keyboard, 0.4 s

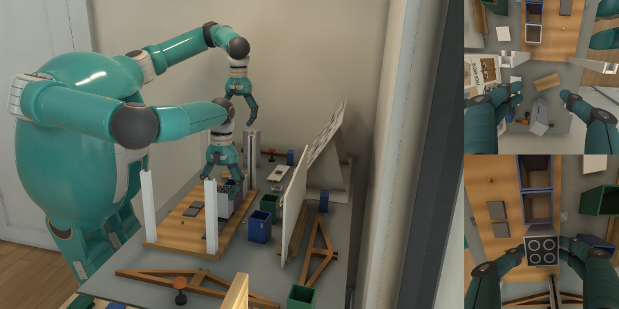R -33 491 1005, 0 100 1, 95 0 -31, 43, tips 0 -30 145, 12 30 146, -12 30 146. L 18 359 1277, 0 100 0, -95 0 30, 58, tips 0 38 146, 12 -36 146, -12 -37 147. Base. Camera 584, 0 35 94, 100 1 0

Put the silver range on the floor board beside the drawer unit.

R> f2 x15
